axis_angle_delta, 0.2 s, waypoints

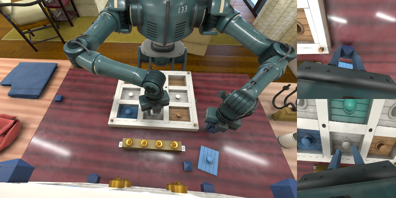R 459 -38 63, 0 0 -100, -32 95 0, 32. L 514 212 51, 0 0 -100, 25 97 0, 32. Base. Camera 732 -32 599, -54 -5 -84, -7 100 -2

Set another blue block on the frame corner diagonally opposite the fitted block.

right position: 4.3 0.9 1.4; rotation: 0.00 0.00 -1.00 8.5; gripper: 4.4
left position: -0.5 -3.4 2.5; rotation: 0.06 0.01 1.00 8.5; gripper: 0.0
base: 0.0 0.0 0.0
